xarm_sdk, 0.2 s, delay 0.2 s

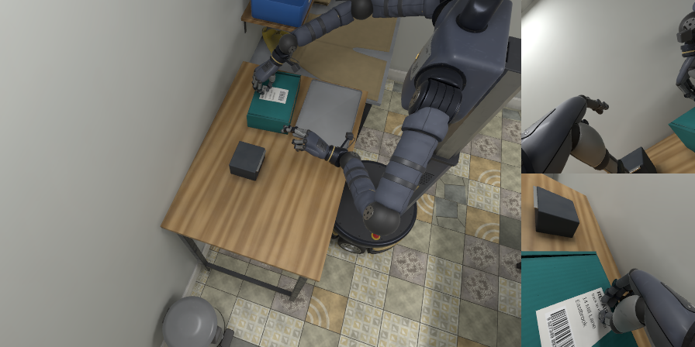R 637 18 100, 1 1 -100, 65 76 2, 11, tips 14 34 124, 21 60 125, 4 61 125, -12 61 122, -27 63 109. L 429 260 181, 87 0 -50, -50 -1 -87, 96, tips 15 12 123, 24 -106 124, 6 -106 125, -10 -40 66, -21 -39 60. Base. Camera 258 923 1217, 19 -42 -89, -92 -39 -1
right.set_servo_cartesian([637.4, 17.9, 100.2, 178.9, 0.1, 139.2])
right.set_gripper_position(100)
right.move_thumb(14.0, 34.4, 124.5)
right.move_index(20.8, 60.3, 125.2)
right.move_middle(4.2, 61.0, 125.3)
right.move_ring(-12.2, 60.9, 121.6)
right.move_little(-27.1, 63.2, 109.2)
left.set_servo_cartesian([428.7, 260.5, 181.0, -120.0, -0.4, -89.7])
left.set_gripper_position(850)
left.move_thumb(14.9, 12.1, 123.1)
left.move_index(24.0, -106.3, 124.1)
left.move_middle(6.2, -106.2, 125.0)
left.move_ring(-10.2, -40.4, 66.0)
left.move_little(-21.3, -38.9, 59.9)
base.move(0.0, 0.0, 0.0)

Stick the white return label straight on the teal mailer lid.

right.set_servo_cartesian([617.2, 13.0, 94.6, 181.8, 0.0, 139.2])
right.set_gripper_position(167)
right.move_thumb(16.0, 27.5, 125.5)
right.move_index(20.5, 60.7, 125.5)
right.move_middle(4.2, 61.0, 125.1)
right.move_ring(-12.3, 60.9, 121.7)
right.move_little(-27.1, 63.8, 109.2)
left.set_servo_cartesian([429.2, 260.4, 180.7, -120.0, -0.4, -89.6])
left.move_thumb(14.9, 12.1, 123.2)
left.move_index(23.7, -105.8, 123.6)
left.move_middle(5.9, -106.1, 124.8)
left.move_ring(-10.3, -40.6, 65.2)
left.move_little(-20.9, -38.8, 59.9)
